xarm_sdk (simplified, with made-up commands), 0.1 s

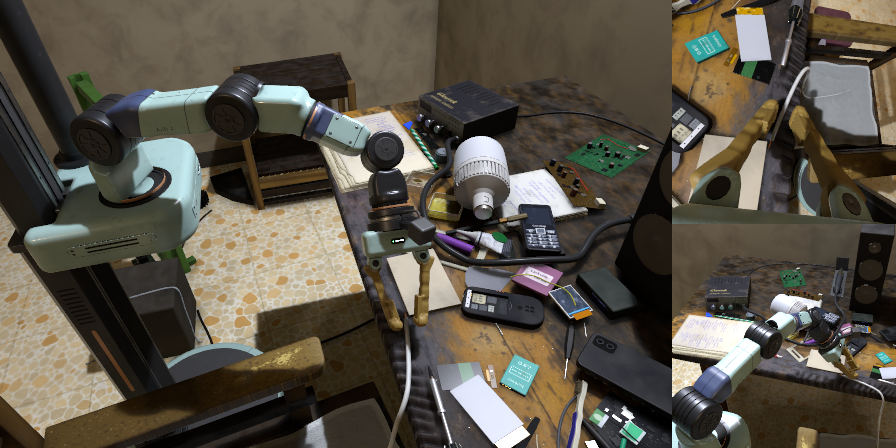R 429 -307 44, -4 -65 -76, -100 7 -1, 16. Camera 299 -691 548, 10 76 -64, 98 -19 -8
arm.set_servo_cartesian([429.4, -307.0, 43.8, -179.1, -40.5, -94.6])
arm.set_gripper_position(140)

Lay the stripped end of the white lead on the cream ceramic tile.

arm.set_servo_cartesian([424.8, -323.0, 40.1, -179.1, -42.7, -94.4])
